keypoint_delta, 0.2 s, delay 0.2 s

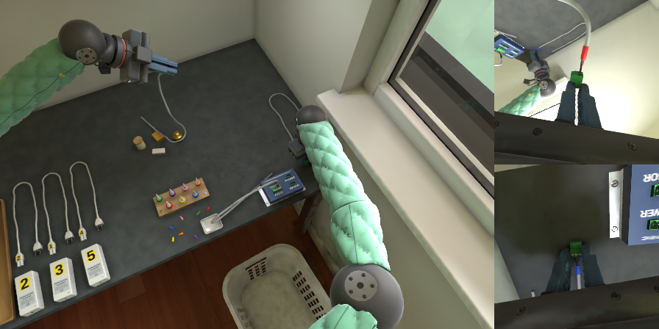R 180 939 530, 6 100 -5, -86 3 -52, 16. L -201 582 597, 69 65 32, 7 -50 86, 6. Camera 1722, -2 88 48, 100 2 0

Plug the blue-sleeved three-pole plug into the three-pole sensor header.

R462507517537488468559486456 L500500500499503496500498505
